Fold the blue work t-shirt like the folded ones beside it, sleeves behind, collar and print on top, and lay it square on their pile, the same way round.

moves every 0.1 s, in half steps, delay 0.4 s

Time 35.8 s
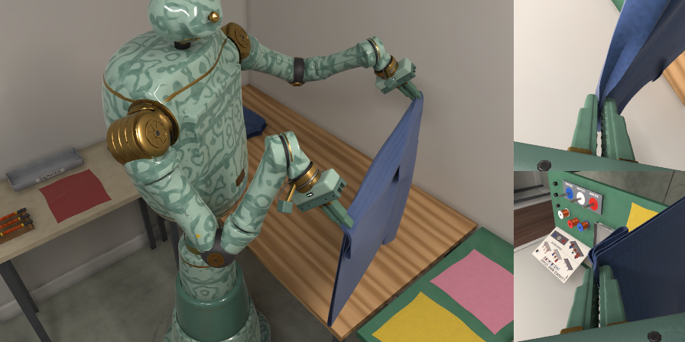C540 R545681419565571473437570533004e471703422 L615681554574567497437571532006e527679593

B496500580
B496500583
B496501584
B496501582
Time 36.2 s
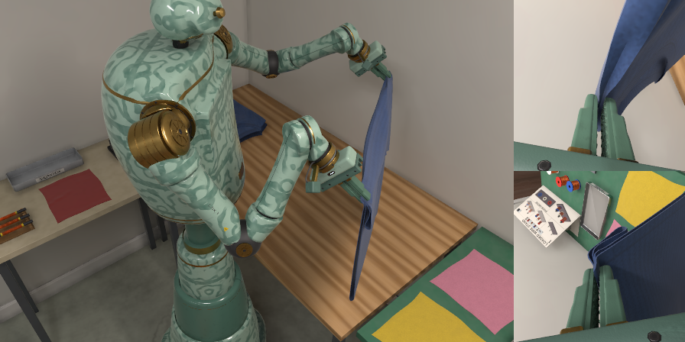C540 R558681442569571487432570519004e485703429 L599681588573567513432571519006e505679607

B496500581
B496500578
L500498496500500500500 B496501575
B497501572
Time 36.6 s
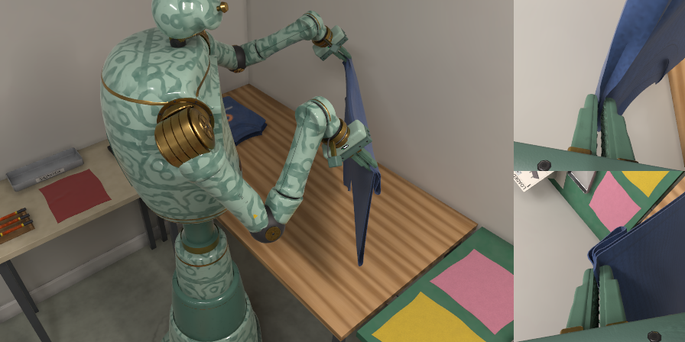C540 R567681471570571505429570501004e499703441 L570681623568567530429571501006e475679619

L498498500 B497500567
B497500562
B497500555
B497500549
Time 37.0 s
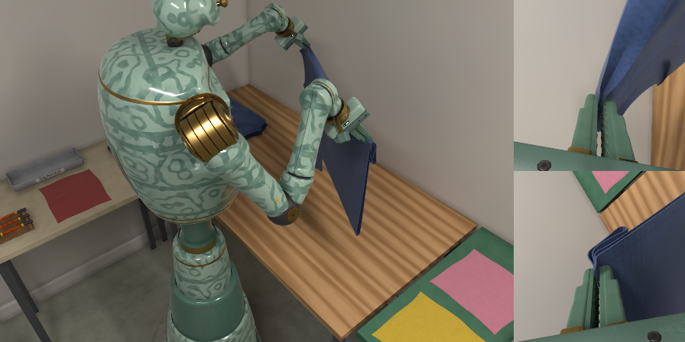C540 R568681500567571521431570484004e510703455 L536681649559567545431571485006e444679622

B498501541
B499501533
B499500525
B499500516
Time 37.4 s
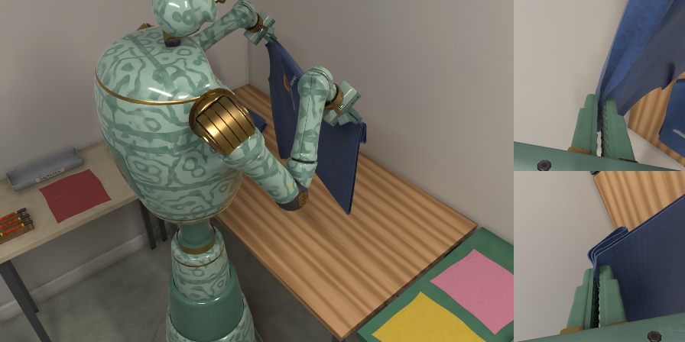C540 R565681522562571533435570472004e516703468 L506681663550567555435571472006e420679620

hold
hold
hold
hold
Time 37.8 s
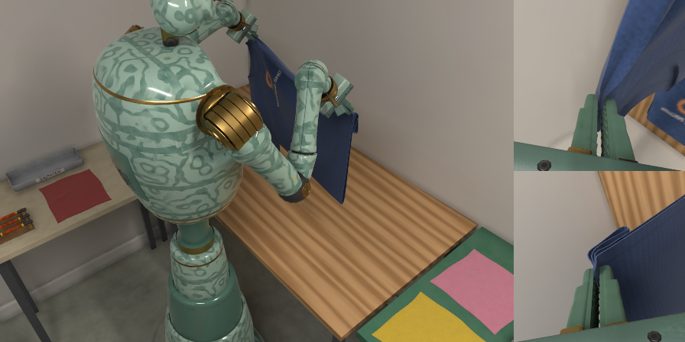C540 R562681533559571539438570466004e518703475 L490681668545567559438571467006e406679616

hold
hold
hold
hold
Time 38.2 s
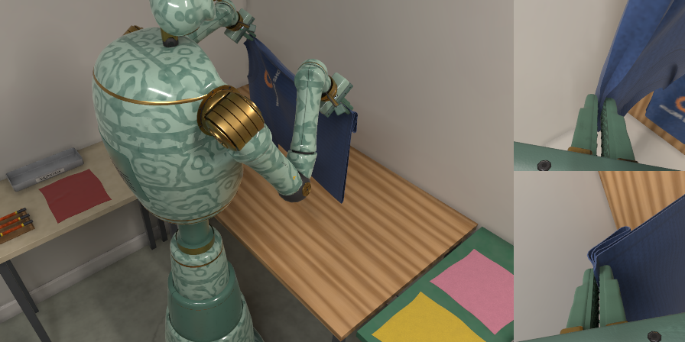C540 R561681534559571539438570466004e518703476 L489681668544567560438571466006e405679616

hold
hold
hold
hold
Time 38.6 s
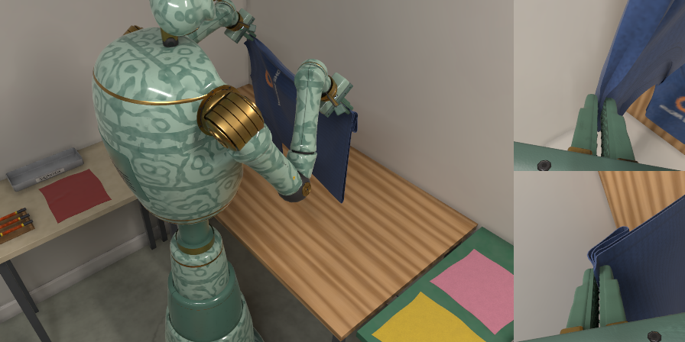C540 R561681534559571539438570466004e518703476 L490681668544567560438571466006e405679616

hold
hold
hold
hold
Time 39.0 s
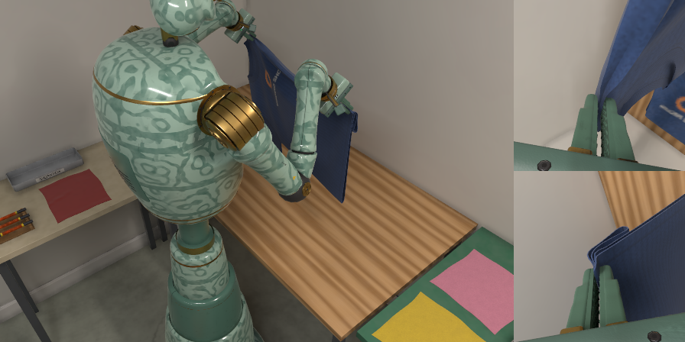C540 R561681534559571539438570466004e518703476 L490681668544567560438571466006e405679616

hold
hold
hold
hold
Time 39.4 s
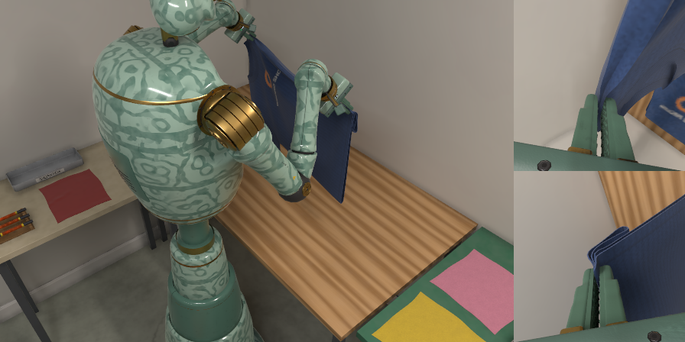C540 R561681534559571539438570466004e518703476 L490681668544567560438571466006e405679616

hold
hold
hold
R510500503 L506498501
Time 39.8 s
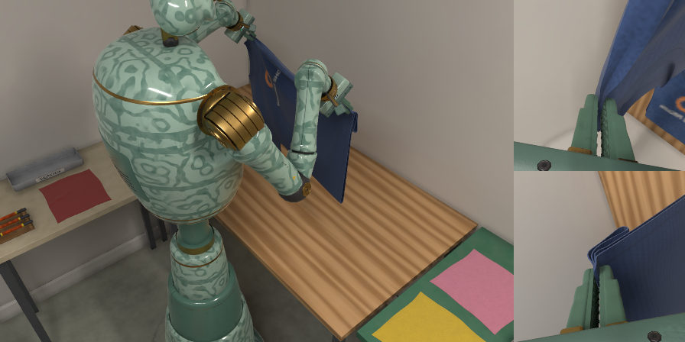C540 R561681534559571539438570466004e518703476 L490681668544567560438571466006e405679616

R523500509502498498500 L517498504502500498500
R536498514502498496500 L525500507502498496500
R544498517501498494500 L531500511502498496500
R550498519501500494500 L536498512502498496500
R552498518501500494500e502492518 L535498510501498494500
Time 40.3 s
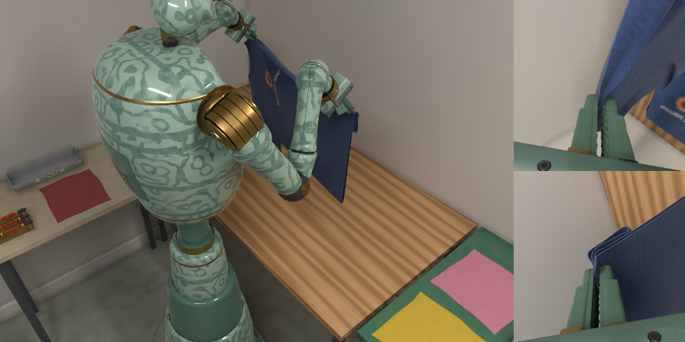C540 R563681534559571539438571466004e518703477 L491680668544567560438571466006e406679616

R551498521501498494500e506490515 L533498510501498494500
R549498521501498494500e504490518 L531498511502498496500
R551496521501498494500e506488517 L531498511502498496500
R550498519501498494500e508488515 L531498511503498494500
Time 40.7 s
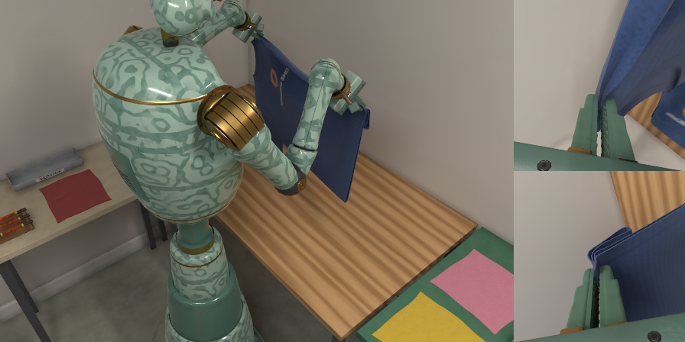C540 R573681539560569540440573466004e515702482 L498681671546565561441573466006e412679616

R550498519503498492500e508488515 L531498511503498494500
R551498521 L533500508501498494500
R549496521501500494500 L531500509502498496500
R549498521501498492500 L531498511502498496500
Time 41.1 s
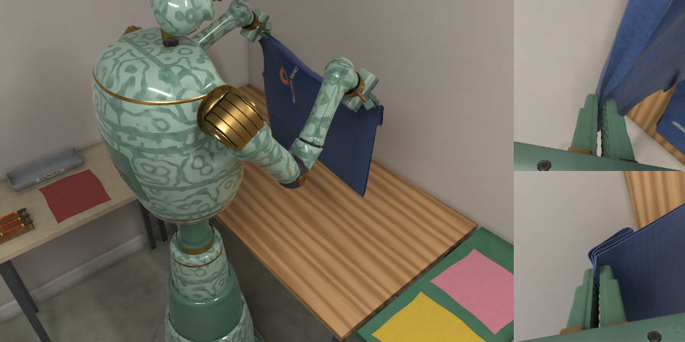C540 R584681543562566542443575465004e517700486 L505681673547563562444575466006e419679615

R549498521503498492500 L529498511503498494500
R549498521503498492500 L529500509503496494500
R549498521503498492500 L529502509503496494500
R549500523503498492500e517480508 L529502509505496493500
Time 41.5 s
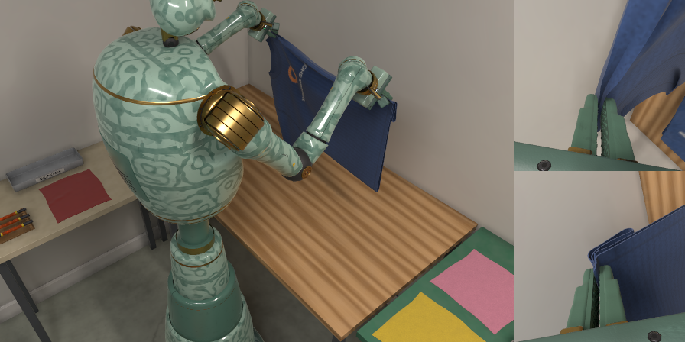C540 R595681548564563543447577465004e520696490 L512681676548561563447578466006e425679615

R549504523503498492500e519480506 L529502509505496493500
R549504521503498492500 L529504509505496493500
R549504521505498491500 L527504509505496493500
R547504523503498492500 L527506509505496493500
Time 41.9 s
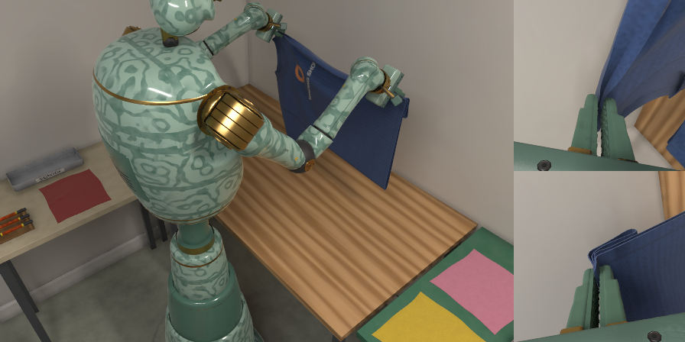C540 R605682553567559545451581466004e522692493 L519682678549557566451581466006e431678614

R547504523503498492500 L527508509506494495500
R545506521503498494500 L527506507504494496500
R538504516503498494500 L521504506503496494500
R527502511 L515504504
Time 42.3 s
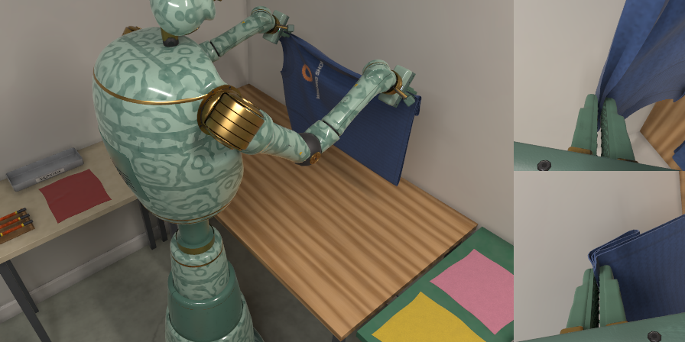C540 R616683559569555548456584467004e526687495 L525683681550553569456584468006e436677612

R513498507502500496500
hold
hold
hold
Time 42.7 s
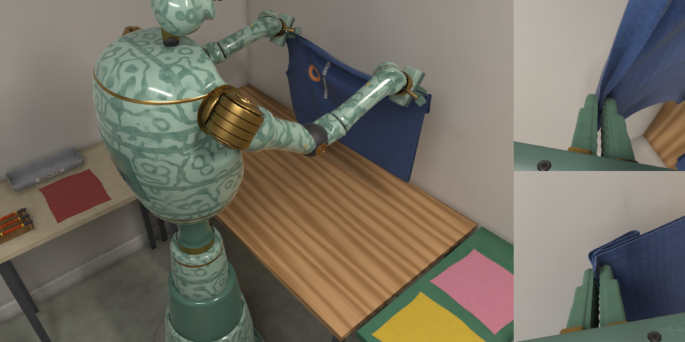C540 R625685563570551550460586468004e530681498 L531685682549549572460586468006e441675610

hold
R498502496 L498500498
R491510493498500500500 L491510493
R484522486496502502500 L483520488498500504500
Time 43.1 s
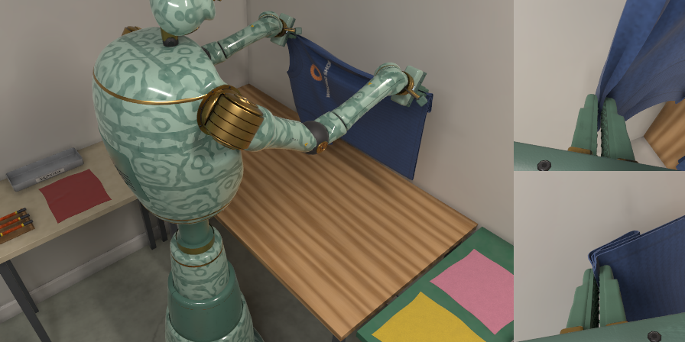C540 R626685564571550550461587469004e531680498 L531685683549549572461586469006e442675610

R473536479493502507500 L472534481495498507500e476520501
R465546474491502509500 L465544474493498509500
R462552470491502509500e479538476 L462554470491500509500
R462550470491502509500 L462552470493500509500
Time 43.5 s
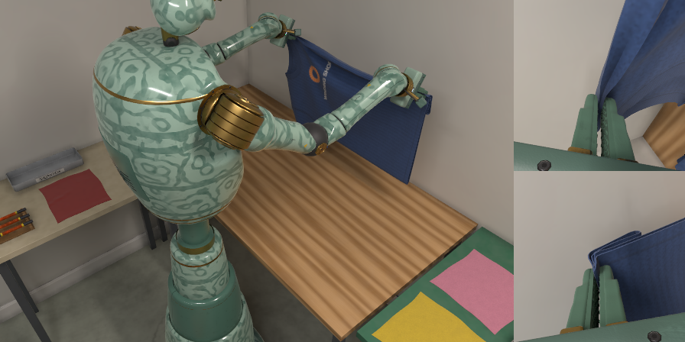C540 R625687563571551549460586468004e530681498 L530687682549549572460586468006e441676610

R462552468491500509500 L460552470493500511500
R462552470491500509500 L460550470491500511500
R462552470491500509500 L460550470491500511500
R462550470491502511500 L462552470491500509500
